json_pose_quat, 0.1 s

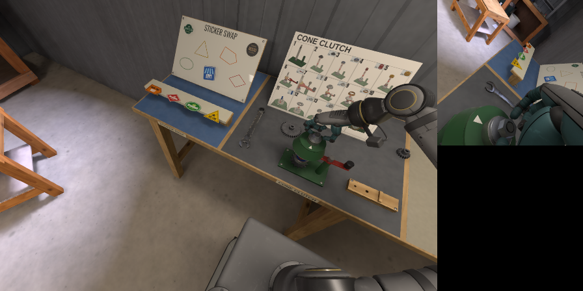R 443 112 994, 0 0 -100, 8 100 0, 17, tips 14 18 90, 14 60 92, 5 36 62. Base. Camera 1 193 1460, 48 28 -83, 50 -87 0
{"arm": {"position": [0.443, 0.112, 0.994], "rotation": [0.001, 0.041, 0.999, -0.002], "gripper": 0.017, "thumb": [0.014, 0.018, 0.090], "index": [0.014, 0.060, 0.092], "middle": [0.005, 0.036, 0.062]}, "base": [0.000, 0.000, 0.000]}

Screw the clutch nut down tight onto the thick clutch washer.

{"arm": {"position": [0.443, 0.113, 0.992], "rotation": [0.001, -0.249, 0.969, -0.001]}}
